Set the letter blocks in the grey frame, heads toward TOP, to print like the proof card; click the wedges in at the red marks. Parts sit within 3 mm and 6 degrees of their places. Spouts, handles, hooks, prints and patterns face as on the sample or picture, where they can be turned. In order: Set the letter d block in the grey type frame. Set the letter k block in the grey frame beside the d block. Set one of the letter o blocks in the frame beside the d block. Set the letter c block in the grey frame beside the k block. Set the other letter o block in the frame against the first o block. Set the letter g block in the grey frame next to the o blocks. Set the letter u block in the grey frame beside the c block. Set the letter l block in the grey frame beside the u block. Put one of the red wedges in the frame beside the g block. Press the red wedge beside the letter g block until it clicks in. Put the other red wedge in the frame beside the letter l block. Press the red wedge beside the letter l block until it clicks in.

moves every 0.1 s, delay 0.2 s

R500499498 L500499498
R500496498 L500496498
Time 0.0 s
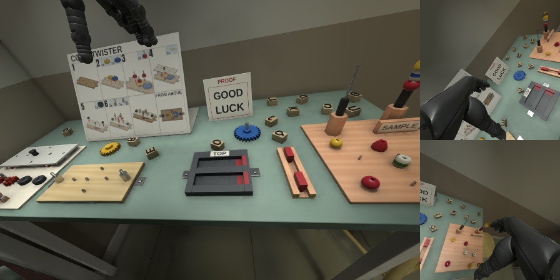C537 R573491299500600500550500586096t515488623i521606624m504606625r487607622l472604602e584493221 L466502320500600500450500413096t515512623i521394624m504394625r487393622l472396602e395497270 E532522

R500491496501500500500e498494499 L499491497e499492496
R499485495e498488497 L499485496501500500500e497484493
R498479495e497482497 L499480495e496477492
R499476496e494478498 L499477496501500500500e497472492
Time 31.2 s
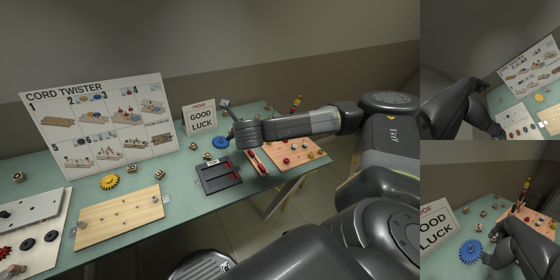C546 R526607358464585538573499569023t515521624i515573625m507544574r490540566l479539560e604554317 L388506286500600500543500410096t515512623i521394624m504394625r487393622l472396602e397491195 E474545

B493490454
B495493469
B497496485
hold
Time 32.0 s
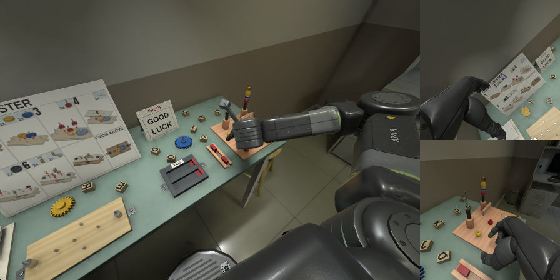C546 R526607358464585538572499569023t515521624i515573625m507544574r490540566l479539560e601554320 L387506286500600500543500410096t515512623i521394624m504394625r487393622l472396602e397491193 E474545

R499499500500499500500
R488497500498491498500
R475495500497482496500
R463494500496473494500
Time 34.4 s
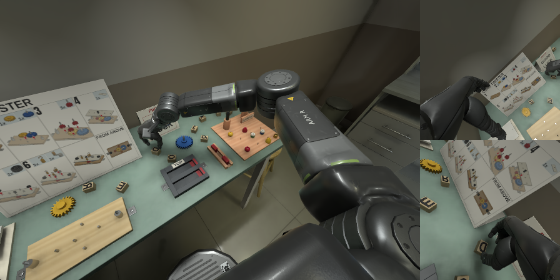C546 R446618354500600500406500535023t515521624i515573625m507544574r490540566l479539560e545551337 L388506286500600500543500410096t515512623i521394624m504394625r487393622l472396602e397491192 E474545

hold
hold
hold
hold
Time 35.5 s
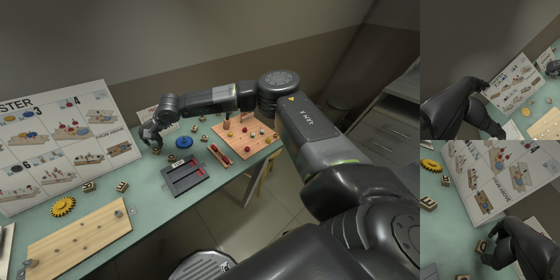C546 R446618353500600500406500535023t515521624i515573625m507544574r490540566l479539560e545551337 L388506286500600500543500410096t515512623i521394624m504394625r487393622l472396602e397491192 E474545

R501509500
R502508499
R502505499
R501502500
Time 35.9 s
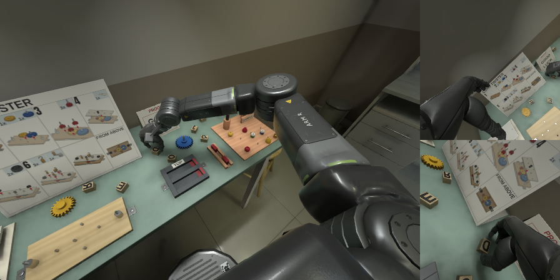C546 R446622353500600500406500534027t515518624i515576625m507544574r490540566l479539560e544553337 L388506286500600500543500410096t515512623i521394624m504394625r487393622l472396602e397491192 E474545

R501500500
hold
hold
Rt500506500i500495500
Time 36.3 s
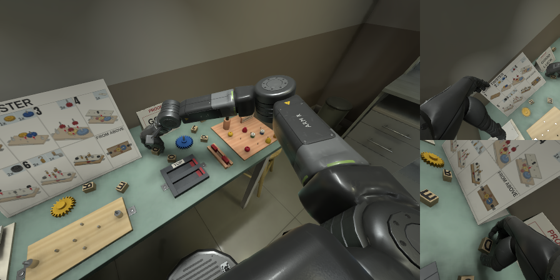C546 R446624353500600500406500534027t515518624i515576625m507544574r490540566l479539560e544554337 L388506286500600500543500410096t515512623i521394624m504394625r487393622l472396602e397491192 E474545

R501500500t500511500i500489500
Rt500512500i500489500
Rt500502500i500498500
Rt501508498i501492498m500500498r500500498l500500498
R501498499t502516495i503484495m500500497r500500497
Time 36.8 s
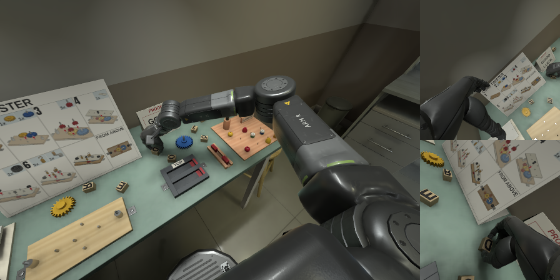C546 R446624353500600500406500534016t515525625i515569626m507544574r490540566l479539560e544554337 L388506286500600500543500410096t515512623i521394624m504394625r487393622l472396602e397491192 E474545

R501490499t502520494i503481494m500500497l501500497
R502479499t502518495m500500497r500500497
R506467495500503500500t501520494i502479493m500500497r500500497l501501497
R511461488499508499500t502520494m500500497e511470499
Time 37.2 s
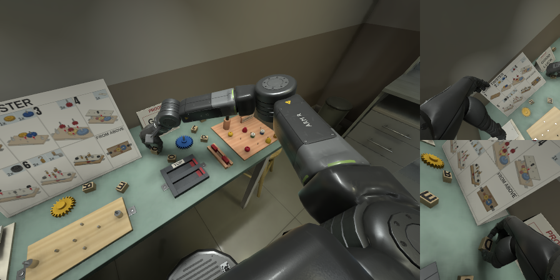C546 R446620353500600500406500534014t515527624i516568625m507544571r490540563l479539557e545552337 L388506286500600500543500410096t515512623i521394624m504394625r487393622l472396602e397491192 E474545

R519467477498515497500i503480494m500500497r500500497l500500498e511469498
R527478467497521495500m500500497l500500498
R531489462497524494500m500500497r500501497l500500498
R532497462496525494500
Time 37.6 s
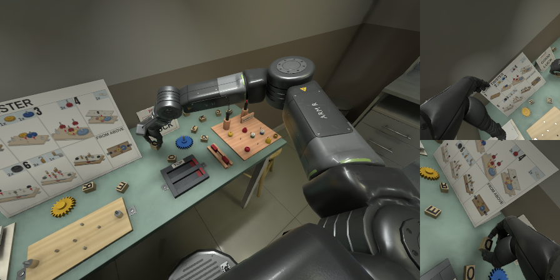C546 R454607344504600497415505552014t515527624i516568625m507544567r490540559l479540554e550540337 L388507286500600500543500410096t515512623i521394624m504394625r487393622l472396602e397492192 E474545

R531507463495524495500m500501497l500501498
R528515468496522496500r499501498
R518521479497514497500
R509521490498507498500
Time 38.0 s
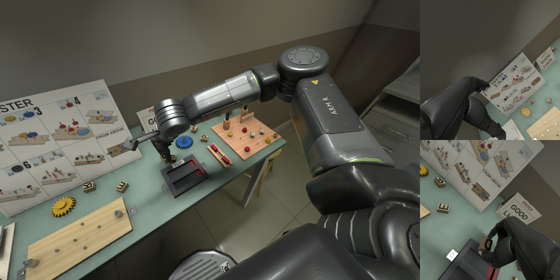C546 R466609329508599490438513578014t515527624i516568625m507545563r490541557l479541552e552538337 L387507286500600500543500410096t515512623i521394624m504394625r487393622l472396602e397492193 E474545

R503514496r500502499l500501500
R501505499
hold
hold
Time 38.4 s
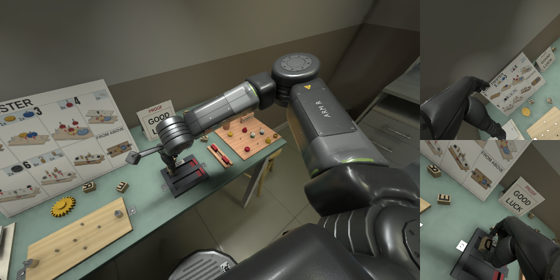C546 R468615326509599488444515581014t515527624i516568625m507545563r490543556l478542551e551541337 L387507286500600500543500410096t515512623i521394624m504394625r487393622l472396602e397492192 E474545

R501504500500501500500
R501509500500503501500
R501510500
R501508501
R500505502501500500500
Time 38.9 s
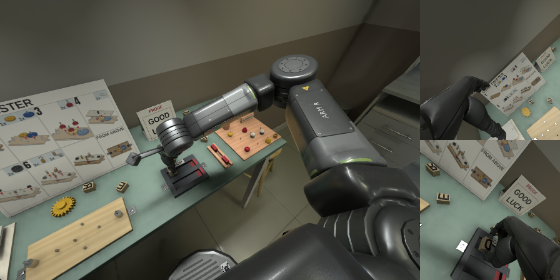C546 R468618326508599487446515583014t515527624i516568625m507545563r490543556l478542551e550543337 L387507286500600500543500410096t515512623i521394624m504394625r487393622l472396602e397492193 E474545

R500502502502500501500
R501502499506500504500
R503503496510500507500
R502503496508501506500
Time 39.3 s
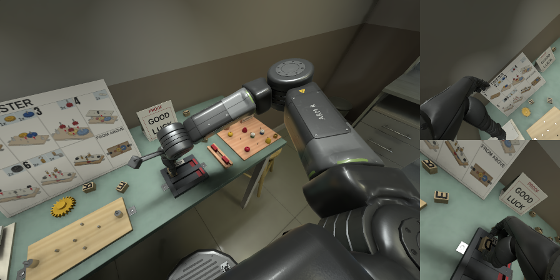C546 R468620327507599490446512583015t515527624i516568625m507545563r490543556l478542551e550545337 L387507286500600500543500410096t515512623i521394624m504394625r487393622l472396602e397492193 E474545

R501504496504500504500
R499504496
R497503497
hold
